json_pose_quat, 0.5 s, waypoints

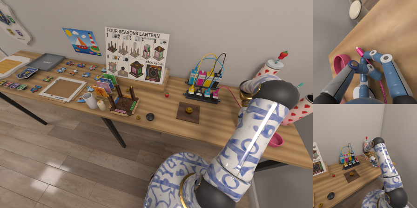R 414 -251 16, -63 -31 -71, 63 32 -70, 14, tips 0 29 102, 8 0 143, -8 0 143. Base. Camera 12 171 629, 59 16 -79, 27 -96 0
{"arm": {"position": [0.414, -0.251, 0.016], "rotation": [0.202, -0.487, -0.786, 0.323], "gripper": 0.014, "thumb": [0.000, 0.029, 0.102], "index": [0.008, 0.000, 0.143], "middle": [-0.008, 0.000, 0.143]}, "base": [0.000, 0.000, 0.000]}

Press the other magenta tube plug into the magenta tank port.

{"arm": {"position": [0.418, -0.245, 0.041], "rotation": [0.182, -0.503, -0.782, 0.321], "gripper": 0.000, "index": [-0.005, 0.000, 0.137], "middle": [0.005, 0.000, 0.136]}}
